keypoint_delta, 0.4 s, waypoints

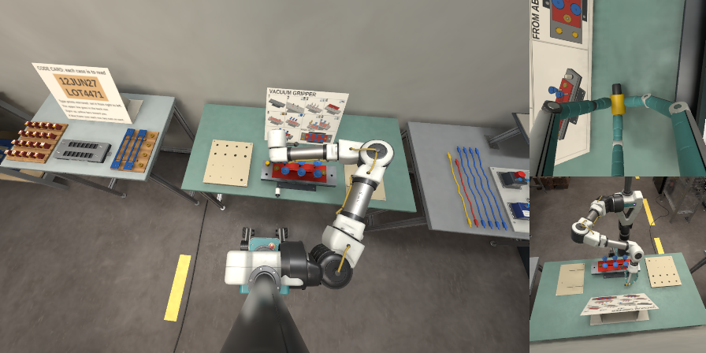R 102 910 522, 18 91 36, -53 40 -75, 19, tips 0 -16 199, 15 8 199, -12 7 199. Base. Camera 954, 0 93 36, 100 0 0

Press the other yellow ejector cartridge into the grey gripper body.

R500526499492506491507495513t501509497i486490494m510495496 B500500500
